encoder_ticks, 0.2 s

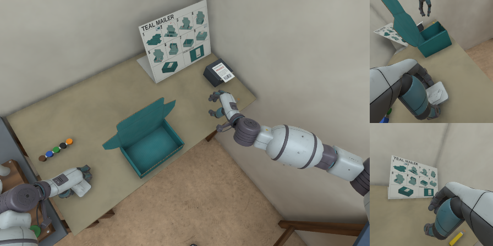R joints 24 64 -34 108 -1 -57 101, 683 -493 139, 47 0 -88, 68 -64 36, 38, tips 21 29 153, 30 87 154, 6 87 154. L joints 65 34 -69 65 98 -57 -64, 755 161 20, -1 -1 -100, -20 98 0, 56, tips 21 -17 153, 30 -94 155, 6 -93 154. Torso joints 553. Base. Camera 487 8 950, 22 -37 -90, -62 -77 16
2324,2777,1658,3275,2035,1401,3201,38,21,29,153,30,87,154,6,87,154,2788,2438,1259,2785,3166,1404,1321,56,21,-17,153,30,-94,155,6,-93,154,553,0,0,2048

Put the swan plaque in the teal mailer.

2324,2777,1658,3275,2035,1400,3201,38,21,29,153,30,87,154,6,87,154,2787,2437,1259,2783,3166,1405,1319,41,21,-23,153,30,-90,155,6,-92,154,552,0,0,2048
